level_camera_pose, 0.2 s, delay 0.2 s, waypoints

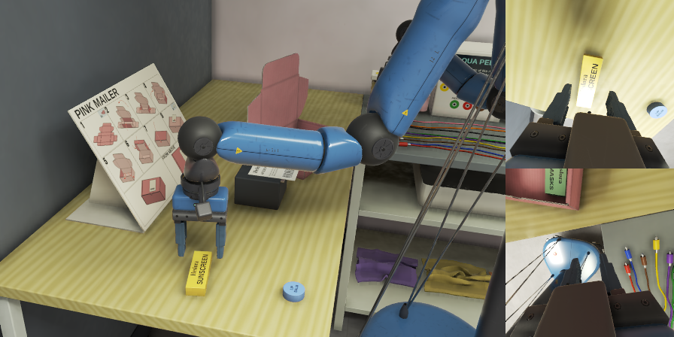R 399 477 1431, -21 97 -7, 24 12 96, 34. L -78 553 805, 0 100 0, 100 0 -4, 61. Base. Camera 617, 1 43 90, 100 -3 0
R600619608479597493524512596034 L480638451500600500600500496061 B500500500

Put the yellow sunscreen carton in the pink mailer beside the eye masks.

R600619608479598494524511596034 L480649450500600500600500496058
